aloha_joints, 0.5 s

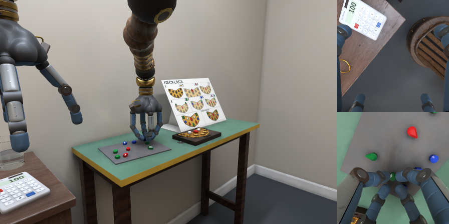R joints -36 57 98 65 -62 -70 -19, 744 -246 40, 0 0 -100, 96 -29 0, 22, tips 0 -21 179, 21 0 179, 0 20 179, -21 0 179. L joints 72 50 -105 130 49 -105 148, 469 220 223, 0 0 -100, 0 -100 0, 195, tips 0 110 179, 110 0 179, 0 -110 179, -110 0 179. Torso joints 527. Camera -4 240 323, 76 -62 -20, -63 -78 0
[1.255, 0.866, -1.838, 2.264, 0.862, -1.832, 2.581, 1.00, 0.000, 0.110, 0.179, 0.110, 0.000, 0.179, 0.000, -0.110, 0.179, -0.110, 0.000, 0.179, -0.632, 1.002, 1.704, 1.134, -1.080, -1.228, -0.334, 0.11, 0.000, -0.021, 0.179, 0.021, 0.000, 0.179, 0.000, 0.020, 0.179, -0.021, 0.000, 0.179, 0.527]

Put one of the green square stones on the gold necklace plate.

[1.255, 0.866, -1.838, 2.263, 0.862, -1.831, 2.581, 1.00, 0.000, 0.110, 0.179, 0.110, 0.000, 0.179, 0.000, -0.110, 0.179, -0.110, 0.000, 0.179, -0.621, 0.980, 1.701, 1.091, -1.075, -1.204, -0.310, 0.11, 0.000, -0.021, 0.179, 0.021, 0.000, 0.179, 0.000, 0.020, 0.179, -0.021, 0.000, 0.179, 0.527]
